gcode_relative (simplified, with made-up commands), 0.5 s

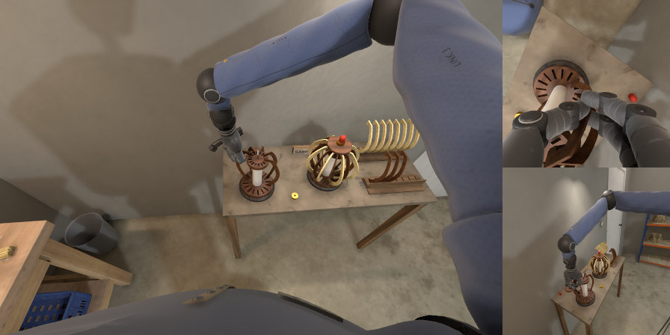R 677 144 200, 16 -10 -98, 75 66 6, 0, tips 0 -6 175, 15 2 175, -15 7 177. Base. Head 8 53. Camera 132 8 871, 60 8 -80, 14 -99 0

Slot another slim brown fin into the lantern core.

G91 G1 X0.7 Y-1.5 Z-7.7
